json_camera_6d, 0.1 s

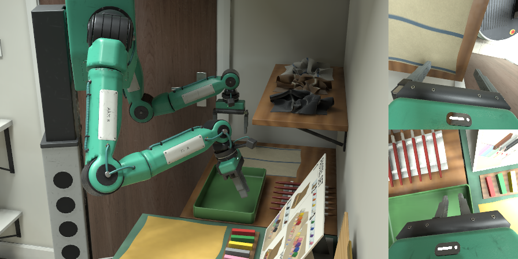R 154 189 1602, 42 88 22, -24 35 -91, 26. L 146 0 2103, 2 94 35, -97 -6 22, 110. Base. Camera 1629, -1 -94 -35
{"right": {"position": [0.154, 0.189, 1.602], "rotation": [0.874, -0.325, -0.361, -0.245, 0.347, -0.905], "gripper": 0.026}, "left": {"position": [0.146, 0.000, 2.103], "rotation": [-0.225, 0.346, -0.911, -0.974, -0.060, 0.218], "gripper": 0.110}, "base": [0.000, 0.000, 0.000]}

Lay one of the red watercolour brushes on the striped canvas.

{"right": {"position": [0.157, 0.190, 1.602], "rotation": [0.874, -0.325, -0.361, -0.245, 0.347, -0.905], "gripper": 0.026}, "left": {"position": [0.146, 0.000, 2.103], "rotation": [-0.225, 0.346, -0.911, -0.974, -0.060, 0.218], "gripper": 0.110}, "base": [0.000, 0.000, 0.000]}
